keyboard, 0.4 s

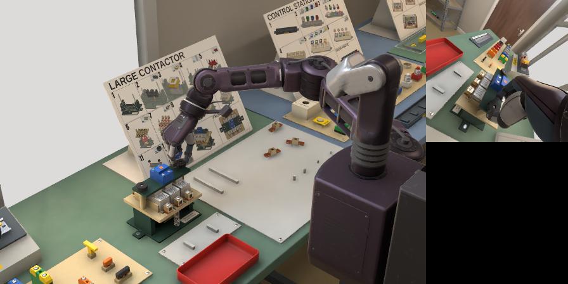R -83 848 1298, 0 100 1, -74 1 -67, 9, tips 14 24 104, 13 54 105, 5 37 54, -8 34 49, -18 33 44. Base. Camera 979, 0 52 85, 100 1 0

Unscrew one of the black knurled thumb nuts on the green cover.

> e31 z6 thumb -2 -31 11 index -4 32 13 middle 0 -1 1 ring 1 -1 2 little 0 -1 2
